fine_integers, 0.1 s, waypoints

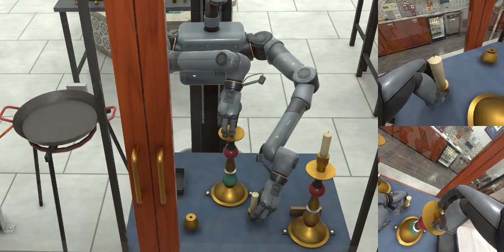R 633 55 316, 0 1 -100, 94 -34 0, 40, tips 17 19 123, 26 75 124, 6 75 124, -13 40 66. L 753 134 35, -3 -47 -88, -100 8 -1, 28, tips 17 -24 123, 26 -69 125, 6 -69 124, -14 -42 57. Base. Camera 1890 -47 1314, -79 -3 -61, -1 100 -3
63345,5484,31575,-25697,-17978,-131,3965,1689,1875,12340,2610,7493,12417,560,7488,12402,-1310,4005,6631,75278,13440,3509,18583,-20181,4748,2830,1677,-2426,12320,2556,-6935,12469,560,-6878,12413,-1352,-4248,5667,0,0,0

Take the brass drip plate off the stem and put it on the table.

63374,5487,31228,-25701,-17993,-87,3757,1689,2075,12340,2610,7393,12417,560,7288,12402,-1311,3928,6674,75281,13587,3362,18607,-20111,4662,1284,1777,-3826,12021,2456,-6135,12269,560,-6278,12313,-1329,-4169,5712,6,-2,10
